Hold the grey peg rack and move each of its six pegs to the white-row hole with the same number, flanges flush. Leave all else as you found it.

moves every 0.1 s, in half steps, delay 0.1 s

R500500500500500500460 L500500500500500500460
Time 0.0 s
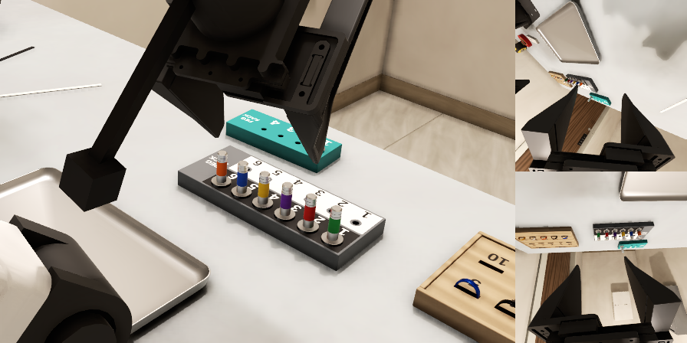C531 R501551352541574553413514548075 L430566413558578474481543588075

R504502502496502503460 L510498499497498501460
R510506508492504507462 L523494495494496503460
R517512514485508515500 L544488494490492506480
R521516520480510521500 L561484492486490508500
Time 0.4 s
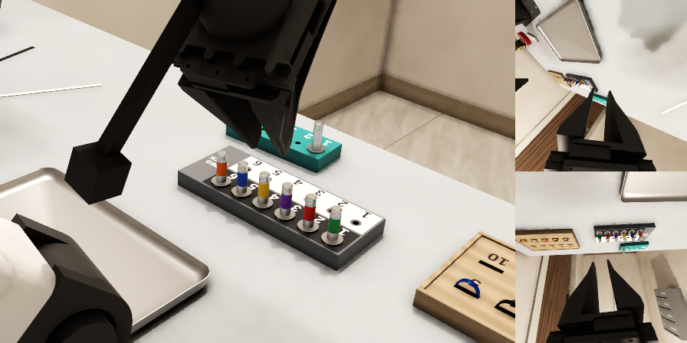C531 R502552353540577550414513549021 L433566413557578473479545587021

R526526528471514528500 L586484488480486512500
R533538536462518536500 L614490483473482515500
R541552543456520542500 L633504482470478518500
R544564545453522545500 L636522481467476518500
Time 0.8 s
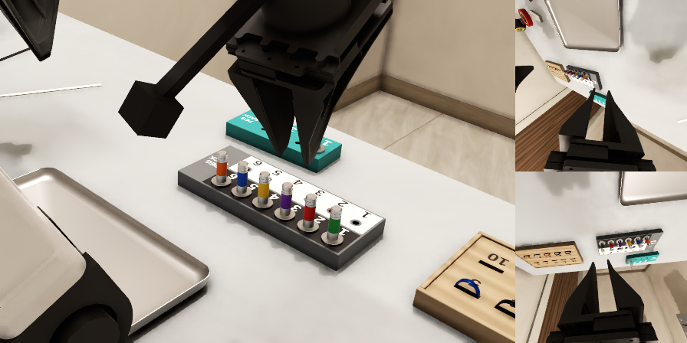C531 R508558359527592530417506555021 L451563411554578469467554577021

R536560538457520541500 L632540483470478518500
R528550529466516534500 L632554483470478518500
R519536519476510523500 L616556488474482513500
R514526512485506515500 L588552489480486512500
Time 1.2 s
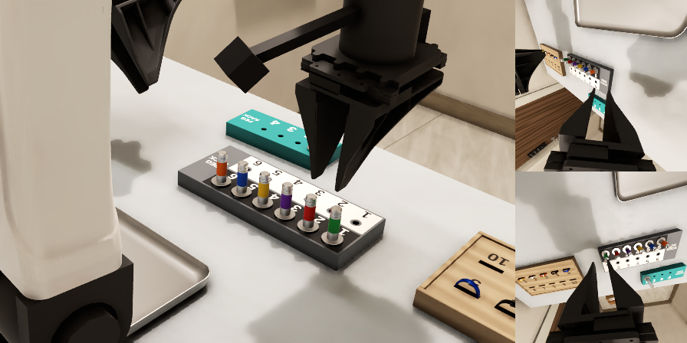C531 R514568366505600505423500564021 L476570408550577461449562559021

R510516508492504507500 L559540491486490508500
L541528493491494504500
R503502499497502501500 L525518496495496502500
hold
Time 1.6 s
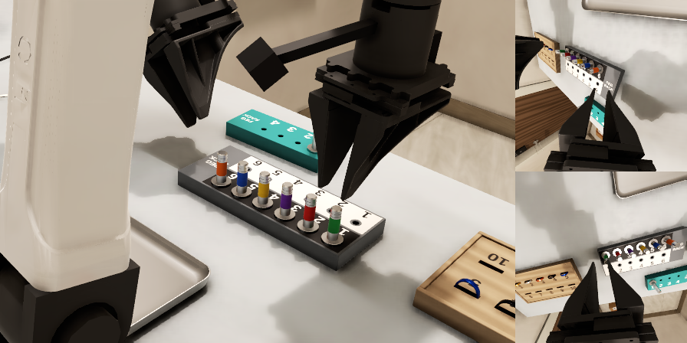C531 R516571367500600500424500565021 L486576406549577458442564551021

hold
R502500501500500500500 L504500497
hold
L503502495
hold
L501502494
hold
L504512502498502504500
L504526505500502509500
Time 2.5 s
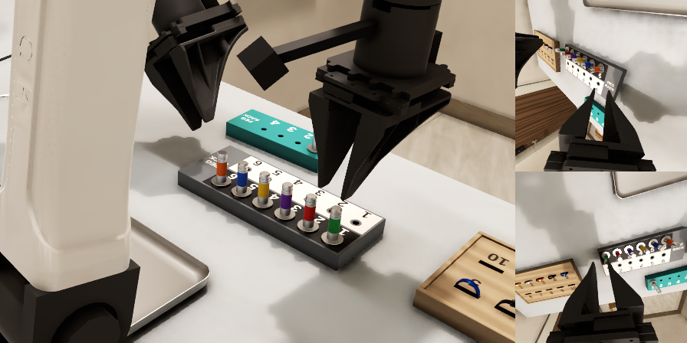C531 R516571367500600500424500565021 L487577407549577458442564550021

L507540504499504511500
L510546508
L511546508500502504500
L506540506
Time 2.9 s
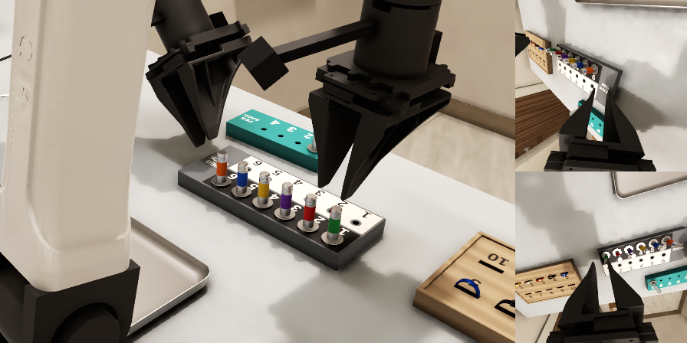C531 R516571367500600500424500565021 L488583408544579457440561551021

L502536505
L498544508501500503500
L489560508504500509500
L479578509507498515500
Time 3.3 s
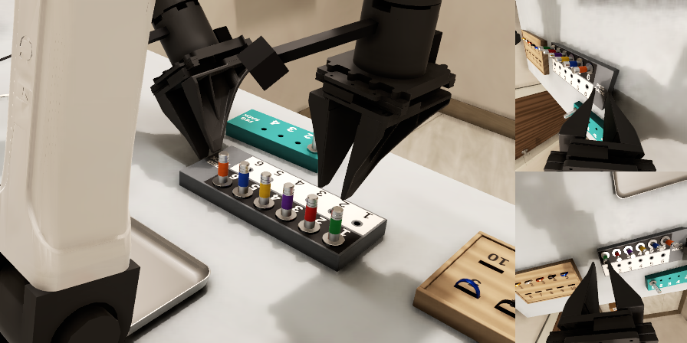C531 R516571367500600500424500565021 L489586408544578456441563551020

L466604513512498525500
L445638525515496535500
L423672529520496547500
L401704528523498558500
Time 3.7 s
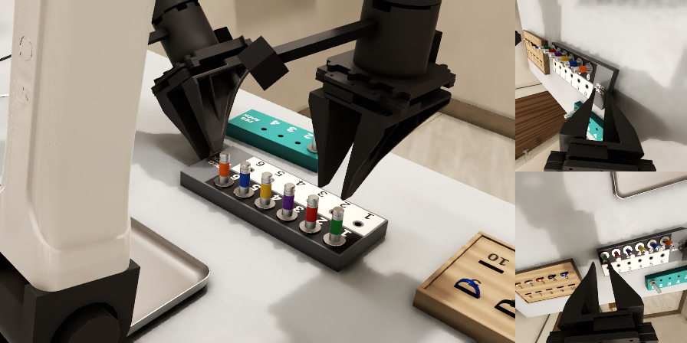C531 R516571367500600500424500565021 L489586408544578456441562551020

L385722535526496565500
L381706526522498564497
L374714531527496567500
L368718528528498570497
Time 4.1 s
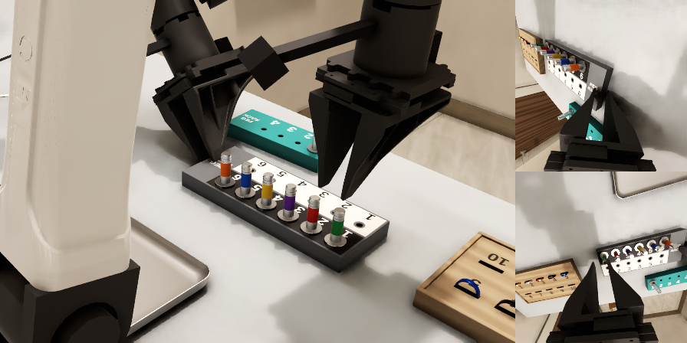C531 R516571367500600500424500565021 L489590409544579456440562551019

L366720532530496571500
L365720534530496574497
hold
L364722535533496573497
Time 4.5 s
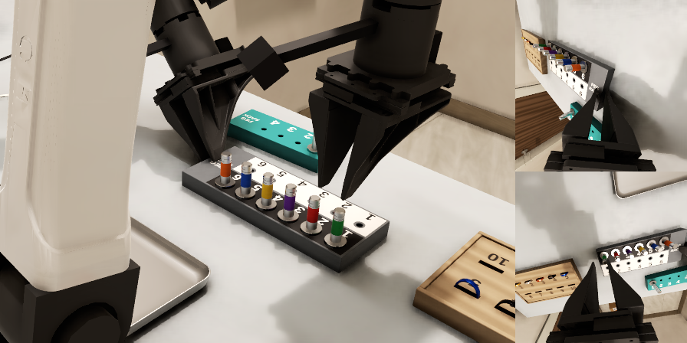C531 R516571367500600500424500565021 L489590408544577455441563550015

hold
L364722535535496574500
hold
hold
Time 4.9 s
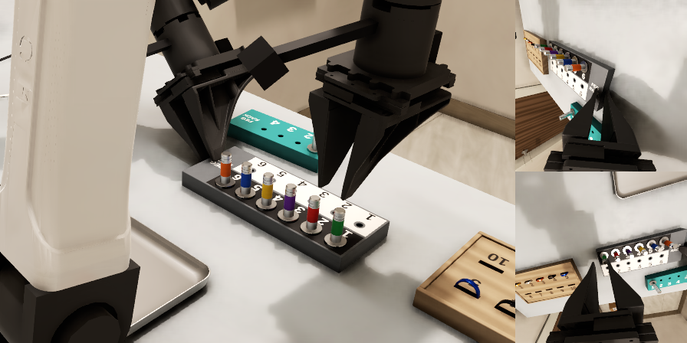C531 R516571367500600500424500565021 L489590408544577454441564550015

R506508510498498499500
R514520524497492496500
R517532527496490495500
R511536522
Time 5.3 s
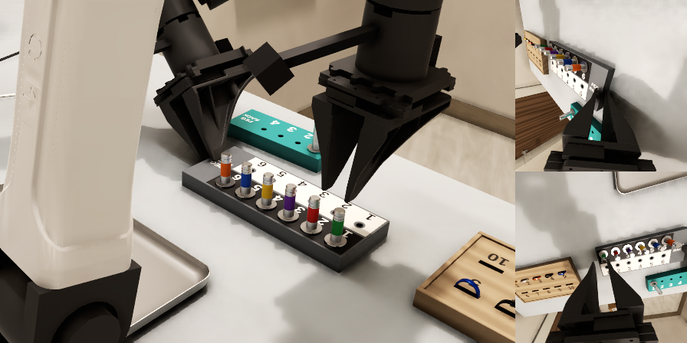C531 R517573370501600499422501563021 L489590408545577454441564550015

R505538512496496498500
R503540504
R499538497
R497528496
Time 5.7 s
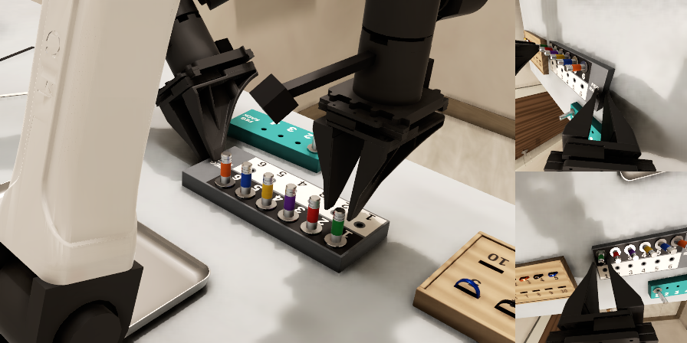C531 R519580372503600498421503561021 L489590408545577454441564550015

R496516498499498502500
hold
hold
R498506499498498499479
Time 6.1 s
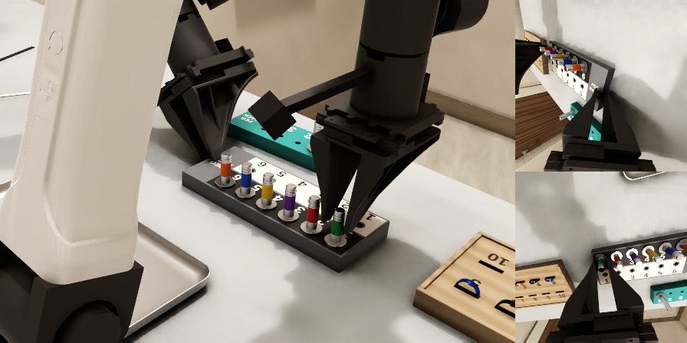C531 R518582372502600498421503561021 L489590408545577454441564550015

hold
R498504499499500502500
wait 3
R500504500
hold
hold
R499500497500500500509
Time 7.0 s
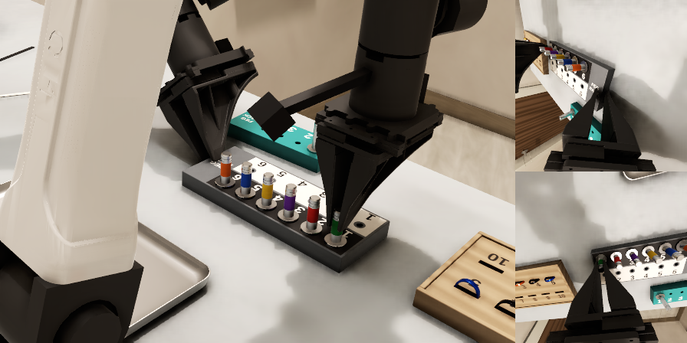C531 R518582372502600498421503561009 L489590408545577454441564550015

R499496497502500501500
R498490499
R500484500
R500476500499500502509
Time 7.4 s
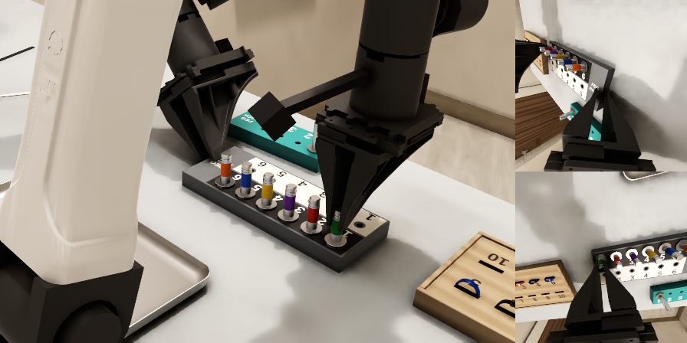C531 R518582371502600498421502561009 L489590408545577454441564550015

R502472501
R508472507499500502500
R515476515
R525482525
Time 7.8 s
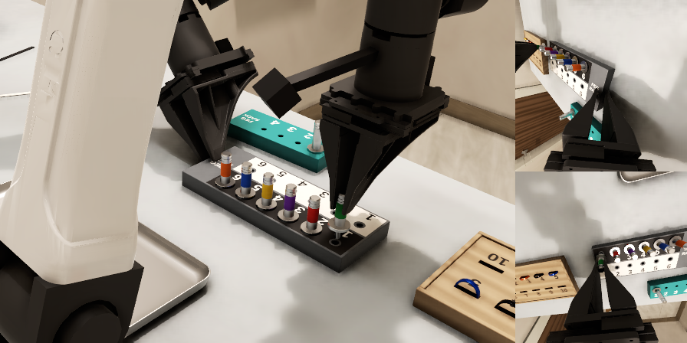C531 R519577372501600497421503561009 L489590408545577454441564550015

R530490528502500501500
R530502528503500499500
R525512525
R512514516
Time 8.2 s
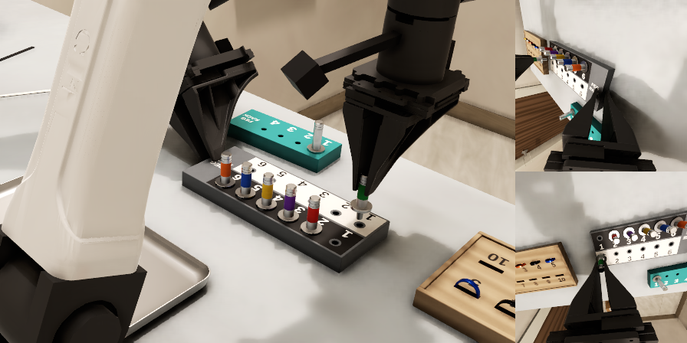C531 R524576377502600498424503565009 L489590408545577454441564550015

R501514507
hold
hold
hold
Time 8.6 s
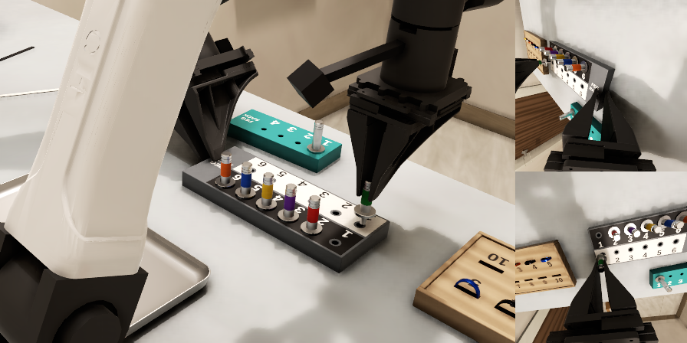C531 R525578378502600498421503561009 L489590408545577454441564550015

R500498500
R500498500500500500500
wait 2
R498502504500500500490
R494504506501500498500
R495508504
R495512502502500501500
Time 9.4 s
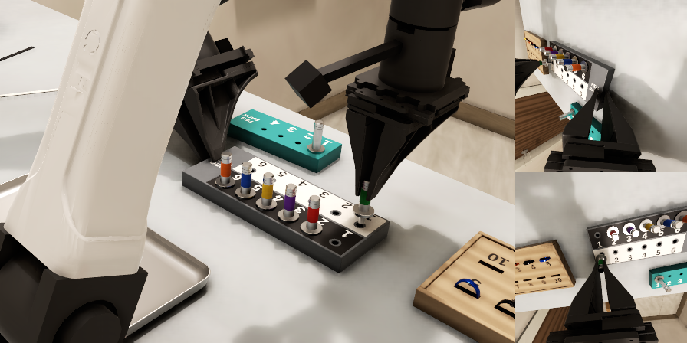C531 R525579379502600499421503561009 L489590408545577454441564550015

R494510503501500503500
R488508509503500504500
R488508509503500504500
R485508510504500505500
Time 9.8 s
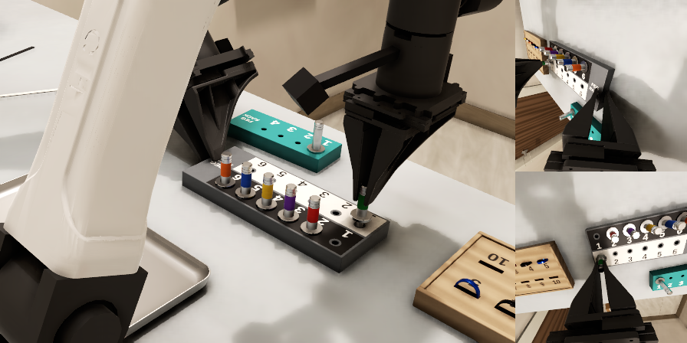C531 R524580379502600499421502561009 L489590408545577454441564550015

R485506510
R485508510503500506500
R492514502500500504500
R501522494496500503500
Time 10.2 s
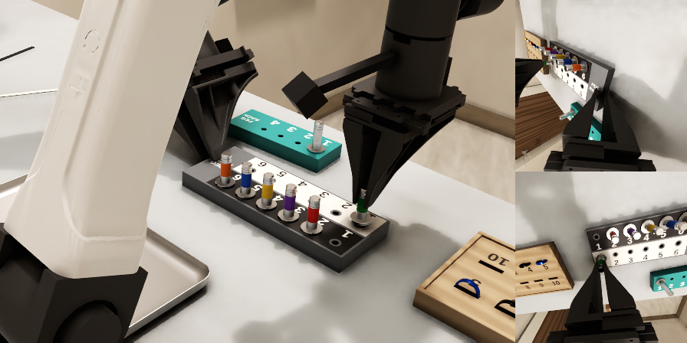C531 R524581379502600499421502561009 L489590408545577454441564550015

R502520492
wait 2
R499506497499500502500
R501502498500500500512
R502500501
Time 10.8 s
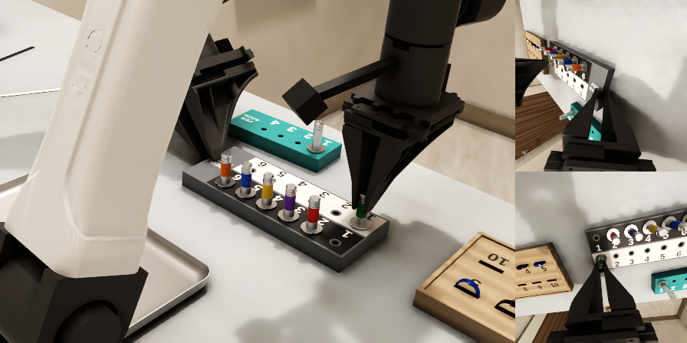C531 R525582379502600498421503561009 L489590408545577454441564550015

hold
hold
R503496499
R500478500
R496458500
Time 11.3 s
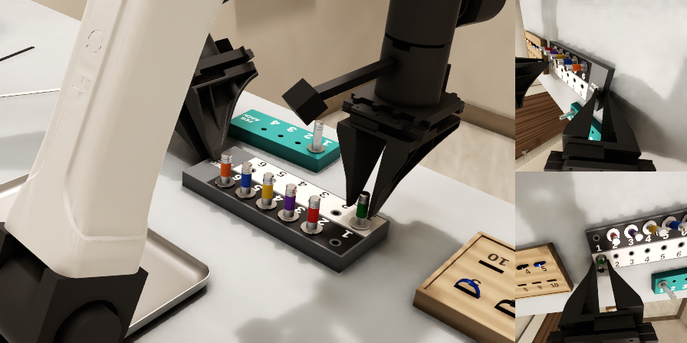C531 R524582379502600498421503561021 L489590408545577454441564550015

R486456497
R470468493
R455482491
R447494489503500499500
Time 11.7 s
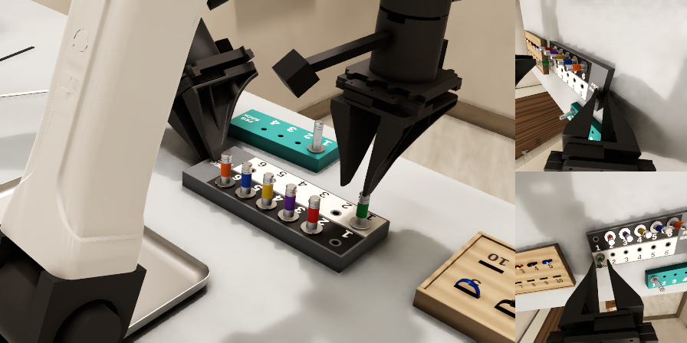C531 R521576378502600499421503561021 L489590408545577454441564550015

R456506489503500499500
R472518494
R486530497
R492536498500500500500
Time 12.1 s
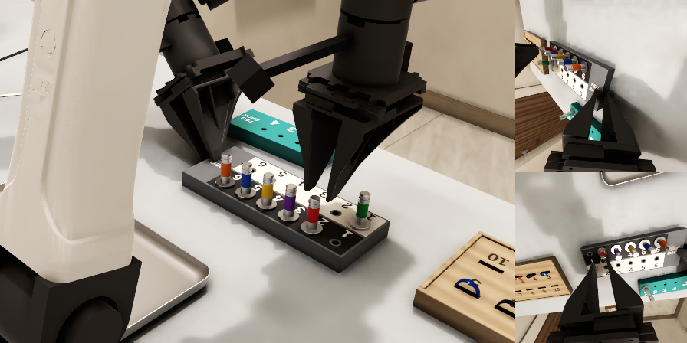C531 R514578376502600499421502561021 L489590408545577454441564550015

R494530499
R496520500499500502500
hold
hold
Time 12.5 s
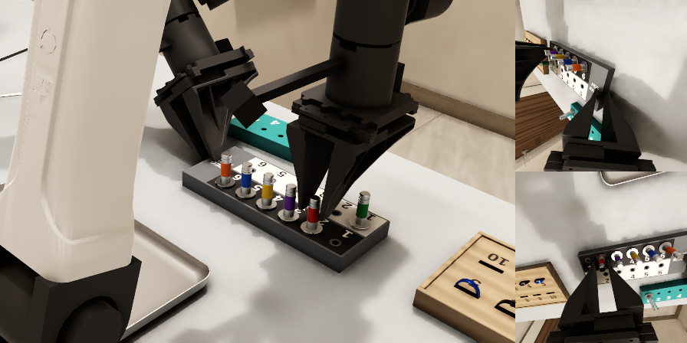C531 R513582376502600499421502561021 L489590408545577454441564550015

hold
R497506501500500500479
hold
L363722537
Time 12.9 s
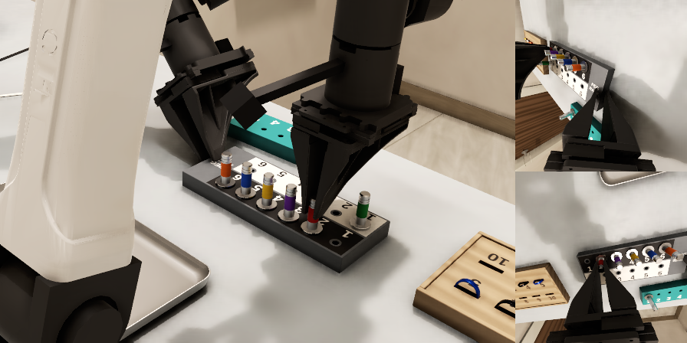C531 R513582376502600499421502561009 L489590408545577454441564550015

hold
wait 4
R501500498500500500509
R501496498
R500490500
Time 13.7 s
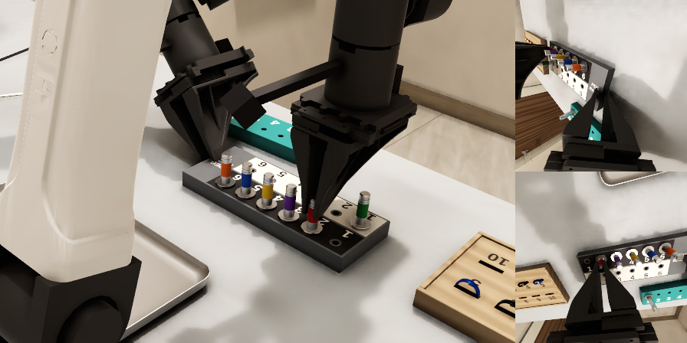C531 R513582376502600499421502561009 L489590408545577454442564550015

R499482502498500499500
R499476502498500499509
R504472502497500501500
R508474507
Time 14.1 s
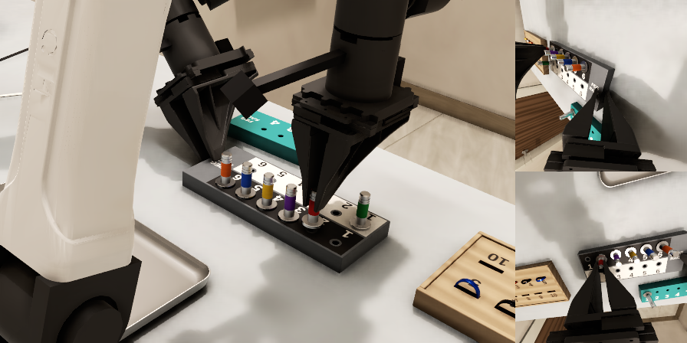C531 R513580376502600498421502562009 L489590408545577454442564550015

R516476513
R525484521501500498500
R531492526
R533502527501500498500
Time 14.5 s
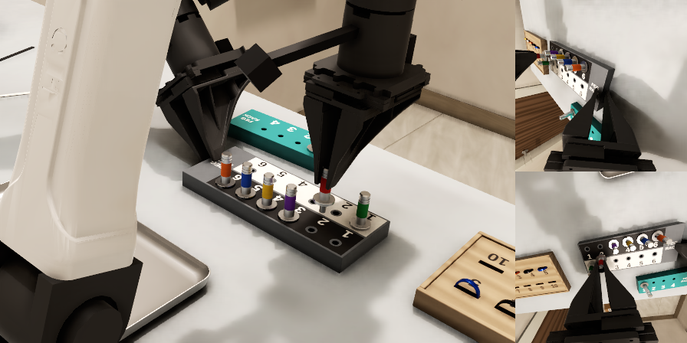C531 R516576379502600499421502561010 L489590408545577454442564550015

R528510524501500498500
R513514514
R502514505
R499508502498500499500
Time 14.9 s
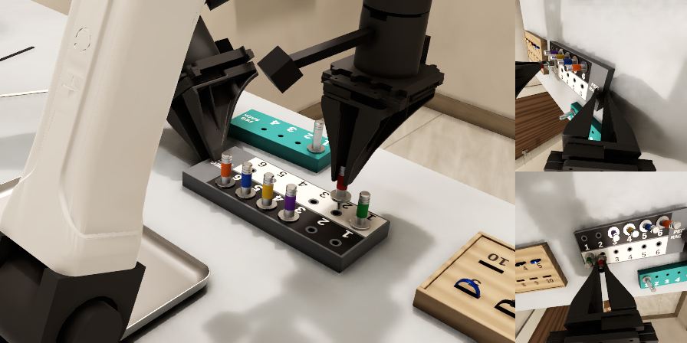C531 R520578383502600499421502561010 L489590408545577454442564550015

hold
R498502499
R500500500500500500500
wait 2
R497504501500500500490
R495510502
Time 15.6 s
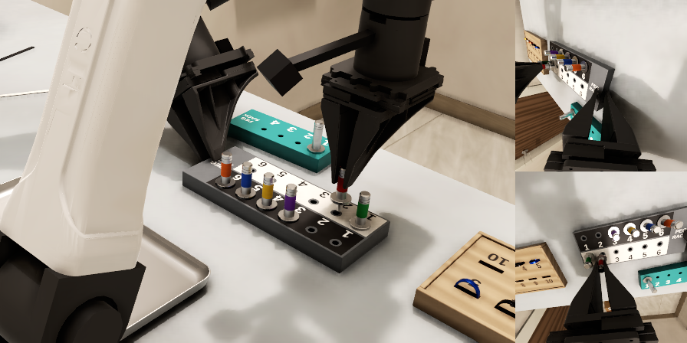C531 R520578383503600499421503561010 L489590408545577454442564550015

R496512500
R495512502
R493510505501500503500
R489512508503500504500
R485514510504500505500
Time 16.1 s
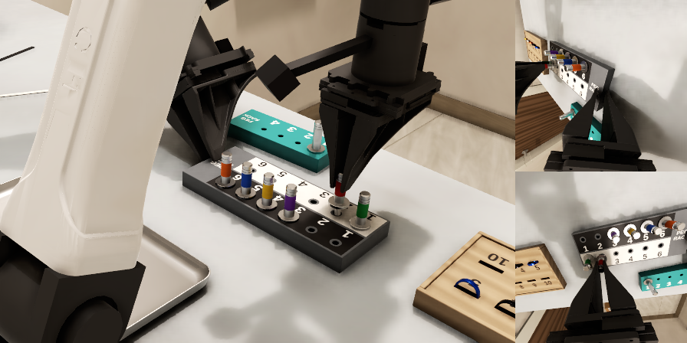C531 R519579383503600499421503561009 L489590408545576454442564550015

R484514512503500506500
R484514512
R485516510
R495524502500500504500
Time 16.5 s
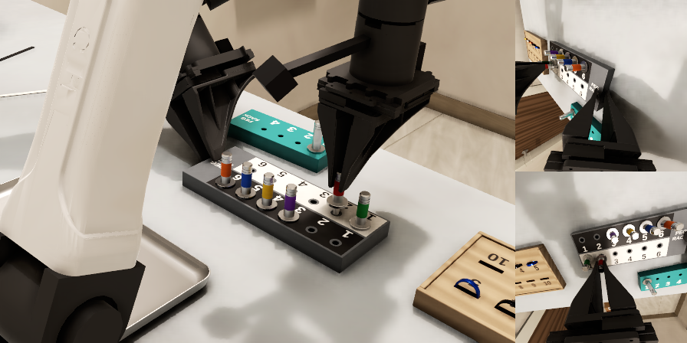C531 R519579384503600500421502561009 L489590408545576454442564550015

R502532492496500503500
R502526492496500503500
hold
hold
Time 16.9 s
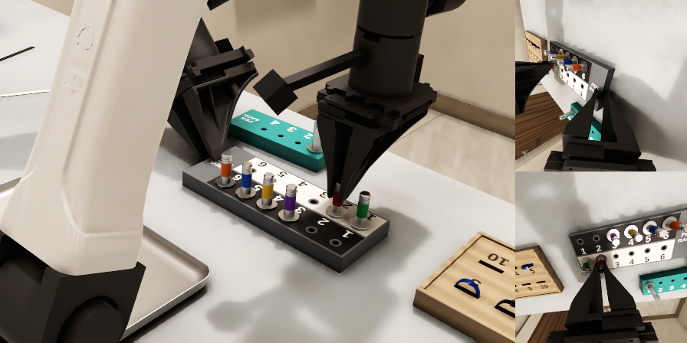C531 R520582383503600499421503562009 L489590408545576454442564550015

R499504497499500502500
R500500500500500500512
hold
hold
hold
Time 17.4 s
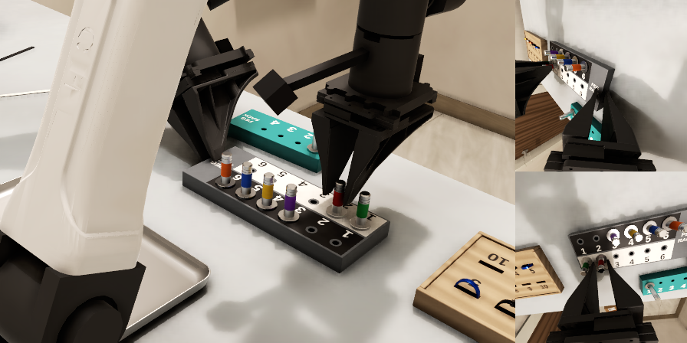C531 R520582383503600499421503562021 L489590408545576454442564550015

R500496500
R498478499
R496458498
R484456496
R471468495
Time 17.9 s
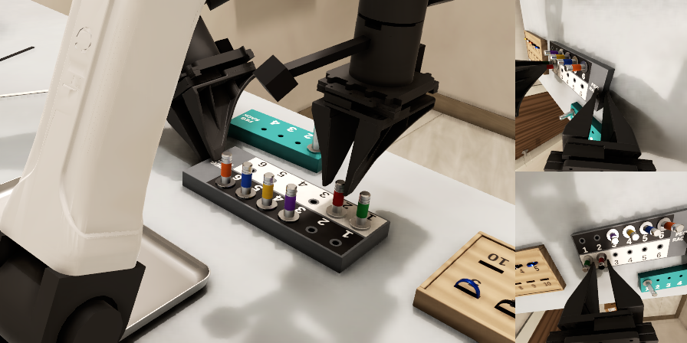C531 R519578383502600499421503561021 L489590408545576454442564550015

R455482494503500499500
R450496491
R457508490502498501500
R472518494
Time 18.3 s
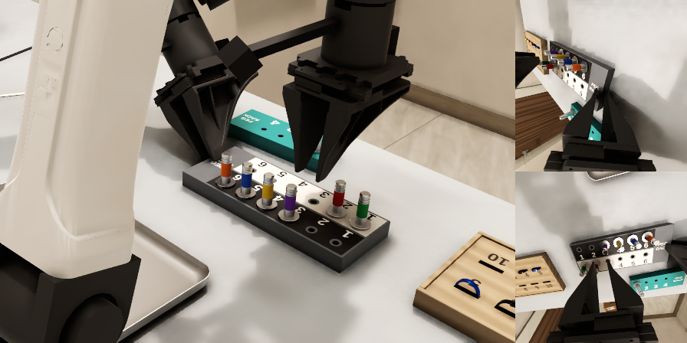C531 R511575382503600500421502561021 L489590408545576454442564550015

R484528496
R492536498500500500500
R496530500
R496520500499500502500
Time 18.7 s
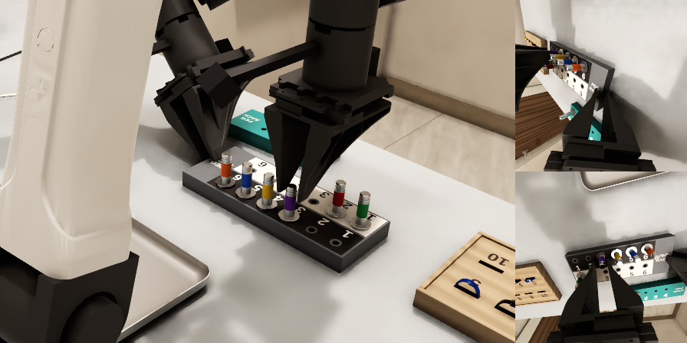C531 R508581381503600500421502561021 L489590408545576453442564550015

hold
hold
hold
R497506501500502500479
hold
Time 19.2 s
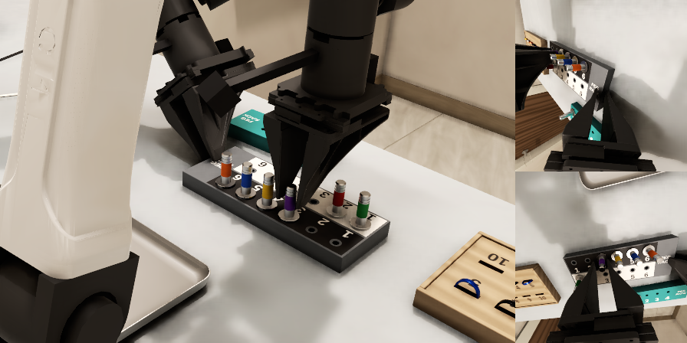C531 R508582381502600500421502561021 L489590408545576453442564550015

R498506499499500502500
hold
hold
R497504501
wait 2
R501500498500500500509
R499496497
